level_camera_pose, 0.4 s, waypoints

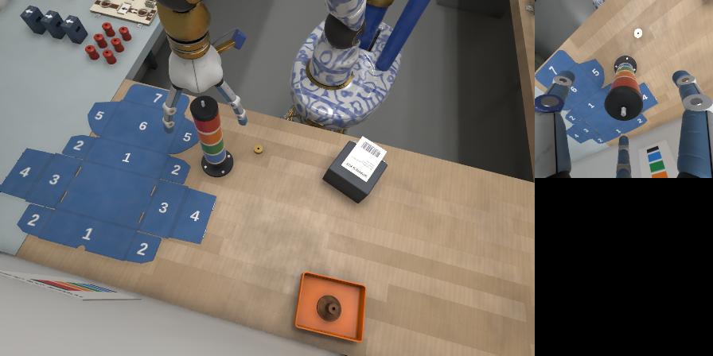R -101 463 353, -2 100 2, 17 2 -98, 142, tips 0 -82 147, 71 41 147, -71 40 147. Base. Camera 718, 5 92 39, 100 -5 0
R475616338498600502517502402142t500500500i500500500m500500500 B500500500

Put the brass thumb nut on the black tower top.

R475611338499600501517501402122t500515500i489494500m511494500
